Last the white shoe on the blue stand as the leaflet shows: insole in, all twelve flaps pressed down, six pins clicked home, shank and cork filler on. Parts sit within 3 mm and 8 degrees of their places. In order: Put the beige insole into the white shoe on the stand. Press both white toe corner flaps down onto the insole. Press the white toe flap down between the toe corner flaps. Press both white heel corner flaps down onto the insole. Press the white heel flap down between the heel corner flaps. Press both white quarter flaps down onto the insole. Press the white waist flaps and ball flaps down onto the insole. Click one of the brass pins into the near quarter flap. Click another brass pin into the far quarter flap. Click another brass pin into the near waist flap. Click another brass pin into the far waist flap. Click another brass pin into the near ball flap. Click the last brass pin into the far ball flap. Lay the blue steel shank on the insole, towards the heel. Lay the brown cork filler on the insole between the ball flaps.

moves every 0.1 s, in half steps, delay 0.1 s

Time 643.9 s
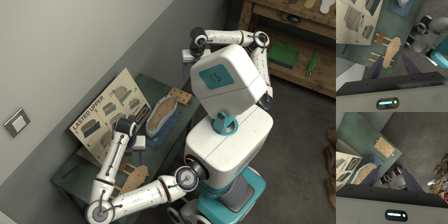C554 R535787511500600500600500497078e606740523 L462802398500600501600500494068e449754324

R488518536500534500500 L466558439499536502500
R488520536500534500500 L468566440499536502500
R487520534502534501500 L470578442499534502500
R487518534502534501500 L475586454499526502500
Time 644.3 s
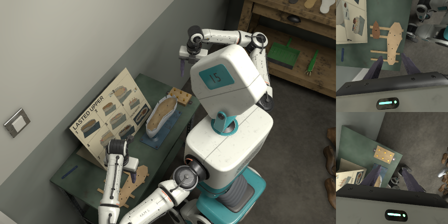C554 R532791518500600500597500474078e605741524 L456813386500600501595500470068e458760312

R489516532500532500500 L481586468500518500500
R493514525500524500500 L490568483500512500500
R496510515502514501500 L496544493
R497504505502506501500 L499520498499500502500
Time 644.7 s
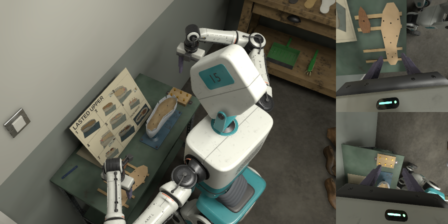C554 R530795525500600500588500452078e604743524 L452832379501600500589500455068e465761304

L500506500
R500500500
hold
hold
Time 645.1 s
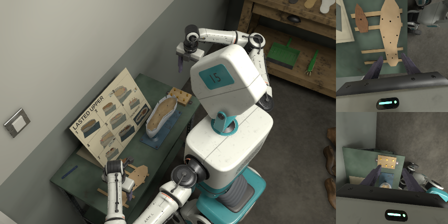C554 R530795525500600501587500450078e603743524 L452834378500600500590500456068e465761305

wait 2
L500510500
L500522500
L501524498
L501522498
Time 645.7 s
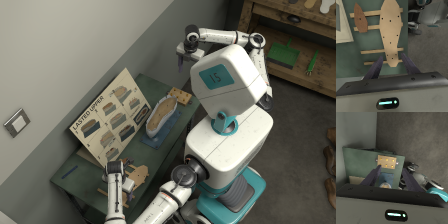C554 R530795525500600501587500450078e603743524 L452837378500600500590500456068e465761305

L498518499
L499514502
L500508500
hold
